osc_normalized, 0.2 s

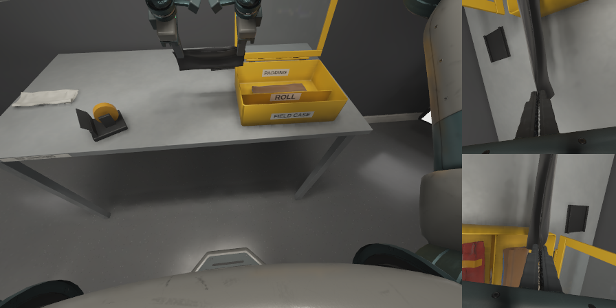R 798 -106 1077, 50 -1 -86, 86 -2 50, 3. L 802 109 1077, 50 -1 -87, -87 1 -50, 4. Base. Head -6 54. Camera 129 -5 1386, 58 -6 -82, -10 -100 0

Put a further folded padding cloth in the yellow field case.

[0.002, -0.004, -0.002, 0.000, 0.000, 0.000, 0.97, 0.002, -0.004, -0.001, 0.000, 0.000, 0.000, 0.91, 0.047, -0.374, 0.000, 0.000, 0.000]
